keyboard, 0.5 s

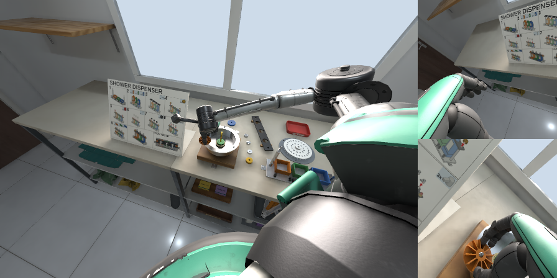R -6 449 436, 0 100 3, 13 -3 99, 37, tips 14 18 124, 24 68 126, 7 72 124, -10 43 56, -22 42 51. L -361 164 127, 0 100 0, 53 0 -85, 96, tips 15 12 123, 21 -106 124, 4 -106 125, -13 -107 122, -28 -104 102. Base. Head -32 45. Camera 555, 1 72 69, 100 -2 0

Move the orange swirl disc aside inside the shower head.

R> z22 thumb -1 -18 1 index 1 26 2 middle 0 15 2 ring 0 -3 9 little 0 -2 7
